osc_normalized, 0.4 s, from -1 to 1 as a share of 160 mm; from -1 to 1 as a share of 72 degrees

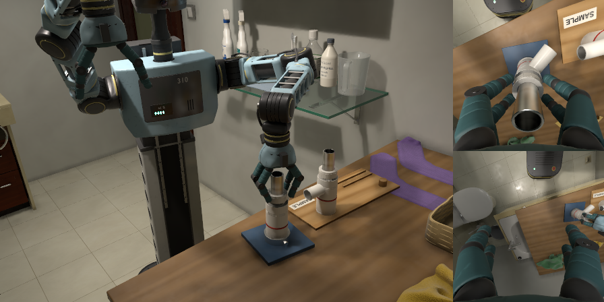R 504 -200 467, 0 0 -100, 0 100 0, 112, tips 19 -66 131, 19 66 131, -19 66 131, -19 -66 131. L 559 139 156, 0 0 -100, 9 100 0, 44, tips 18 30 131, 19 -30 131, -19 -30 131, -19 30 131. Base. Camera 1313 -256 680, -85 30 -43, 36 93 -6

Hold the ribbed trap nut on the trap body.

[0.000, -0.002, 0.000, 0.000, 0.000, 0.000, -1.00, 0.000, 0.000, 0.000, 0.000, 0.000, 0.000, 0.000, 0.000, 0.000, 0.000, 0.000, 0.000, -0.004, 0.003, -0.001, 0.001, 0.001, 0.238, 0.44, 0.000, -0.054, 0.000, 0.000, 0.026, 0.000, 0.000, 0.005, 0.001, 0.000, -0.041, 0.000, 0.000, 0.000, 0.000]
